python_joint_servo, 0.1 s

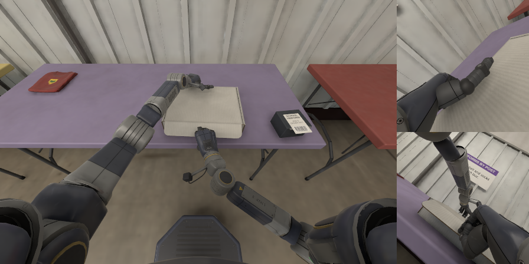R joints 73 20 -126 110 -61 -41 75, 476 5 62, 74 22 -64, 61 18 77, 0, tips 21 44 80, 17 49 125, 6 43 74, -10 40 66, -22 39 60. L joints -7 72 -37 17 43 -30 -10, 805 11 58, 31 -12 -94, -87 35 -34, 5, tips 113 -47 53, 22 -69 126, 3 -64 125, -10 -40 60, -21 -40 54. Torso joints 452. Base. Camera 109 0 560, 61 0 -79, 0 -100 0
right.servo_j([1.281, 0.346, -2.194, 1.918, -1.063, -0.713, 1.316])
right.gripper.move(0.000)
right.move_thumb(0.021, 0.044, 0.080)
right.move_index(0.017, 0.049, 0.125)
right.move_middle(0.006, 0.043, 0.074)
right.move_ring(-0.010, 0.040, 0.066)
right.move_little(-0.022, 0.039, 0.060)
left.servo_j([-0.115, 1.261, -0.654, 0.301, 0.758, -0.516, -0.168])
left.gripper.move(0.005)
left.move_thumb(0.113, -0.047, 0.053)
left.move_index(0.022, -0.069, 0.126)
left.move_middle(0.003, -0.064, 0.125)
left.move_ring(-0.010, -0.040, 0.060)
left.move_little(-0.021, -0.040, 0.054)
torso.move(0.452)
base.move(0.000, 0.000, 0.000)

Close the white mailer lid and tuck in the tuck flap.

right.servo_j([1.280, 0.345, -2.193, 1.915, -1.064, -0.712, 1.316])
right.move_index(0.016, 0.053, 0.125)
left.servo_j([-0.115, 1.260, -0.655, 0.304, 0.758, -0.518, -0.168])
left.gripper.move(0.000)
left.move_thumb(0.114, -0.046, 0.053)
left.move_index(0.021, -0.061, 0.123)
left.move_middle(0.004, -0.062, 0.123)
left.move_little(-0.020, -0.039, 0.055)
